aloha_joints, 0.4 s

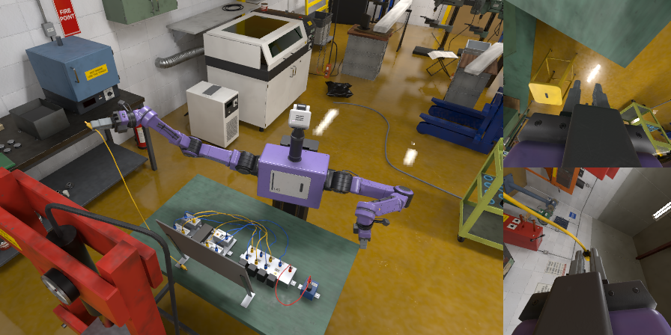R joints 154 79 80 67 -115 -57 -96, 452 -758 1540, 76 -64 12, 30 52 80, 15. L joints 131 102 68 140 -25 -153 16, 309 384 1052, -1 18 -98, -100 -5 0, 26. Torso joints 765. Base. Camera 1323 124 2244, -74 -20 -64, -28 96 2
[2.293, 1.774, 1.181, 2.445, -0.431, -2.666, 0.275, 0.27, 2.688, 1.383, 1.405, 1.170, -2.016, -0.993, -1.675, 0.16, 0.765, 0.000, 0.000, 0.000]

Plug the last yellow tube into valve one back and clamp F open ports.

[2.293, 1.774, 1.181, 2.446, -0.430, -2.666, 0.276, 0.27, 2.719, 1.305, 1.414, 1.086, -2.040, -0.874, -1.734, 0.00, 0.765, 0.000, 0.000, 0.000]
